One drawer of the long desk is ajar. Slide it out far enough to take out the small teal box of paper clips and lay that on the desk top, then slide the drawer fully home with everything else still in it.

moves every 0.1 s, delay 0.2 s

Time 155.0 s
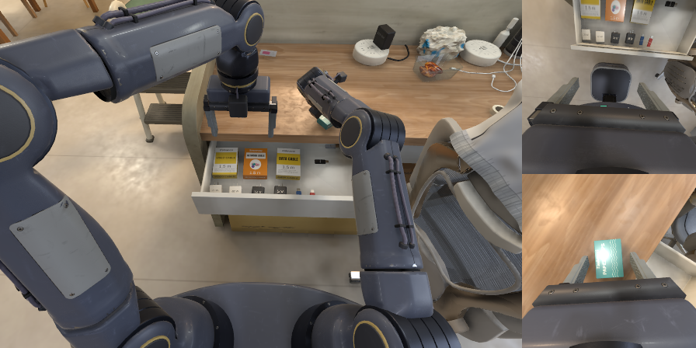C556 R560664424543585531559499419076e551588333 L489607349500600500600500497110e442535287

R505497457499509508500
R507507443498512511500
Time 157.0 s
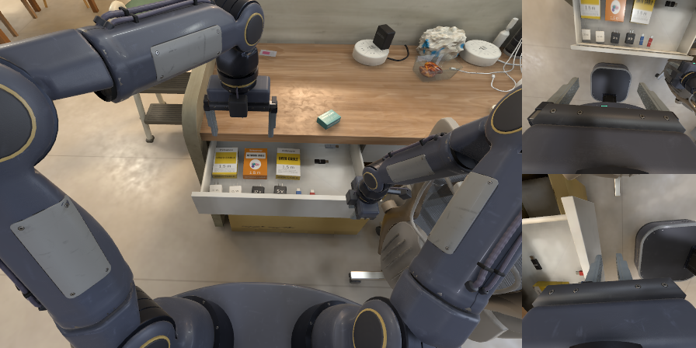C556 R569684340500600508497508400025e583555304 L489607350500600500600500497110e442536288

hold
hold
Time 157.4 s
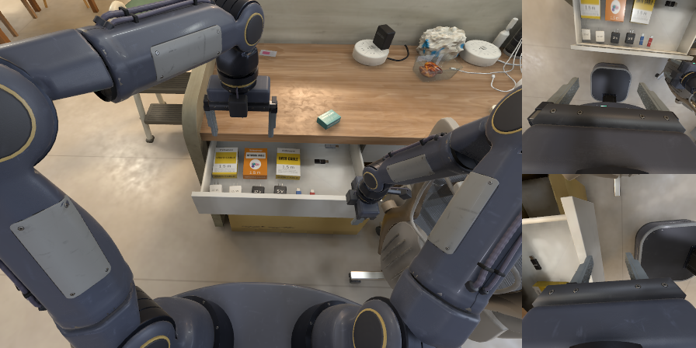C556 R569684340500600508497508400059e583555304 L489607350500600500600500497110e442535288

R500500500500500500460
hold
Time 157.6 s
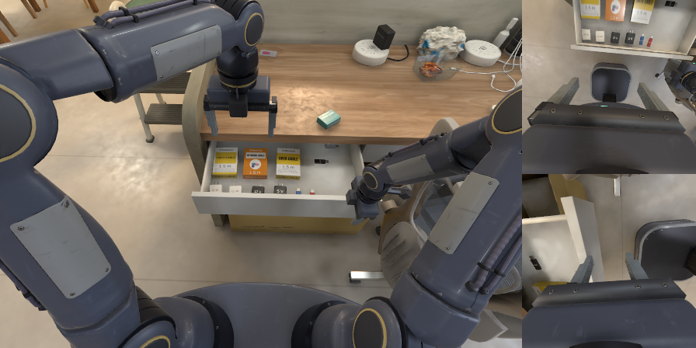C556 R569684340500600507497507400059e583555304 L489607350500600500600500497110e442536288

R499499499500500500460
R499499499501500500465
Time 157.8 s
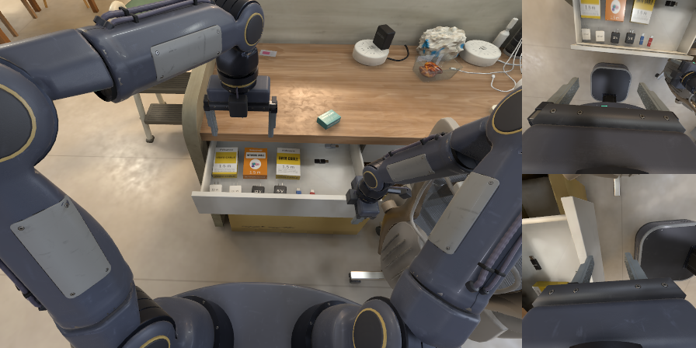C556 R569684341500600507497507400042e583555304 L489607350500600500600500497110e442536288

hold
hold
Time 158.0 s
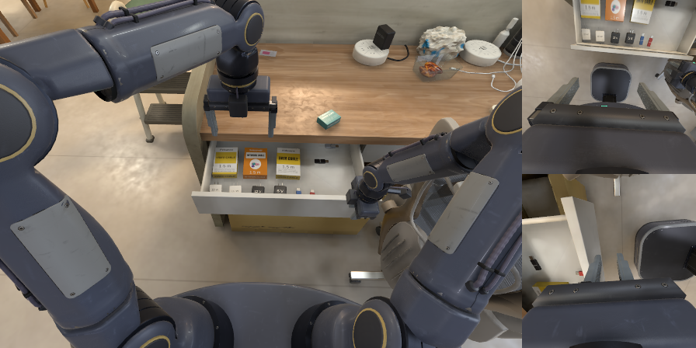C556 R569684341500600507497507400013e583555304 L489607350500600500600500497110e442535288

R500500500
R500504501
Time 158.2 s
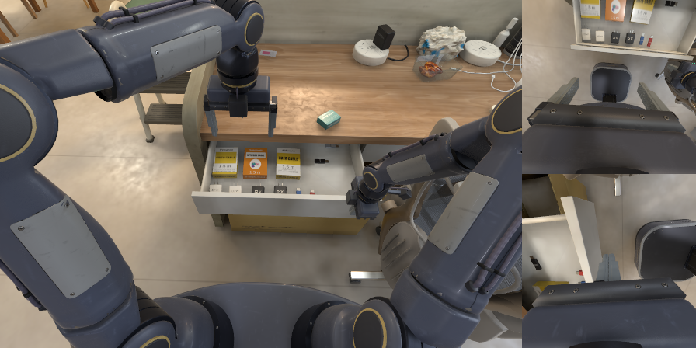C556 R569684341500600508497508400000e583555304 L489607350500600500600500497110e442535288

R500510503
R500517505499500500500
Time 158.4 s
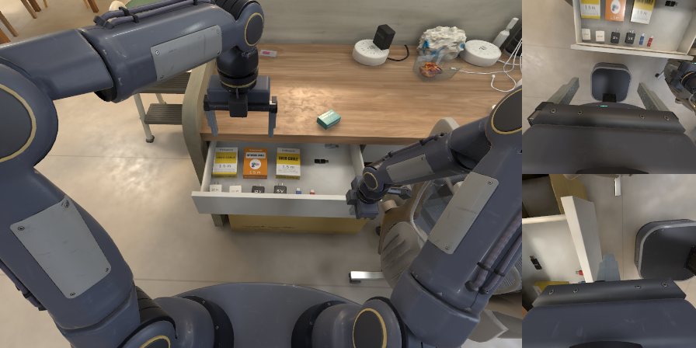C556 R569684341500600508497508400000e583556305 L489607350500600500600500497110e442536288

R500522507
R500520507
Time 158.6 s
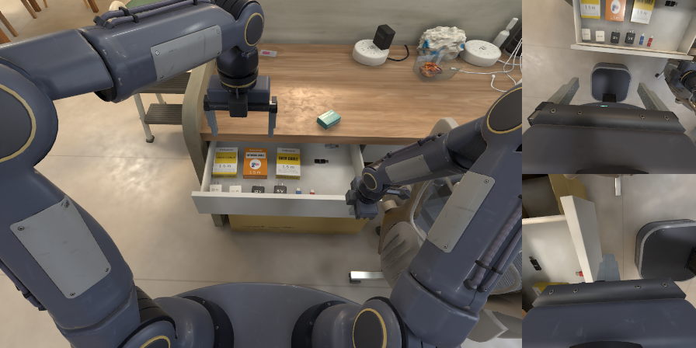C556 R569687342500600508497508400000e582558308 L489607350500600500600500497110e442536288

R500514505
R500507502
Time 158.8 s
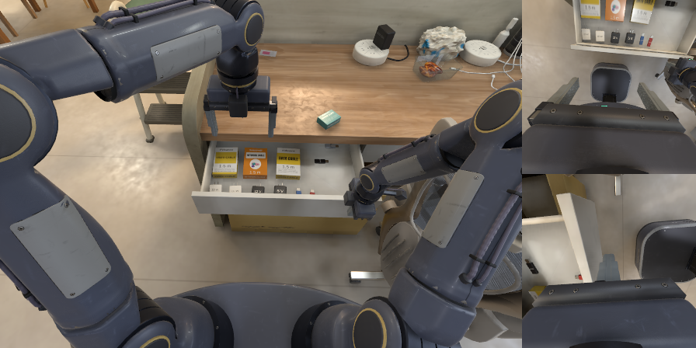C556 R570692343500600507497507400000e582562311 L489607350500600500600500497110e442535288

hold
hold
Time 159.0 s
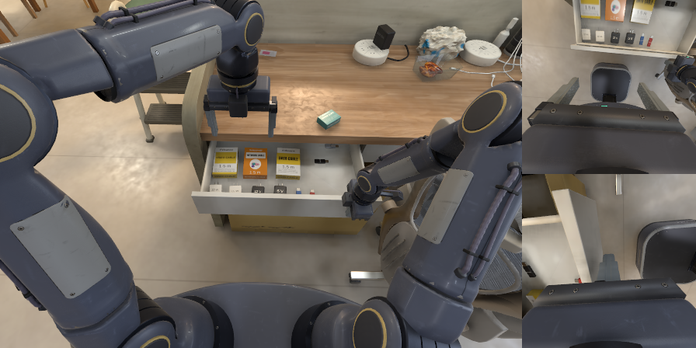C556 R570694344500600507497507400000e582564313 L489607350500600500600500497110e442535288

hold
R500499505
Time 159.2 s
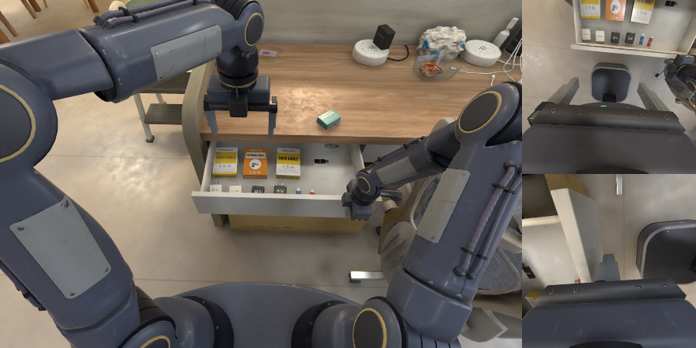C556 R570695344500600507497507400000e582564313 L489607350500600500600500497110e442535288

R500499512
R500500520503500500500
R500500529508500500500
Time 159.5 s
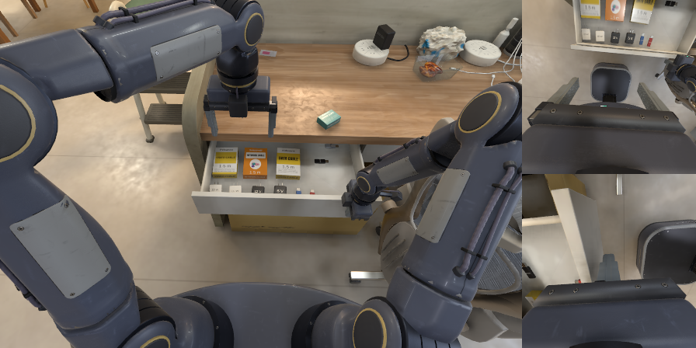C556 R570695346500600507497507400000e583565313 L489607350500600500600500497110e442536288

R501500544516500499500
R501501554521500499500
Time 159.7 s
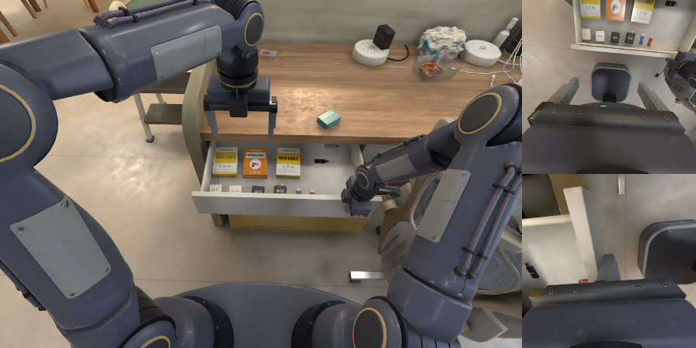C556 R570695350500600509497509400000e582566314 L489607350500600500600500497110e442535288

R501502558523500499500
R501502558524500499500
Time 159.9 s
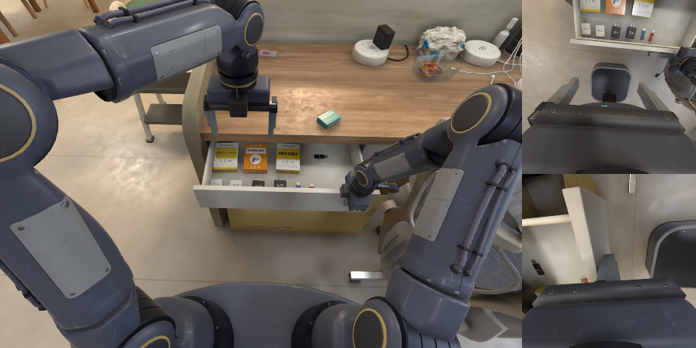C556 R570695360501598522497522402000e576566318 L489607350500600500600500497110e442536288

R502501559526500499500
R502500560528500499500e441536525
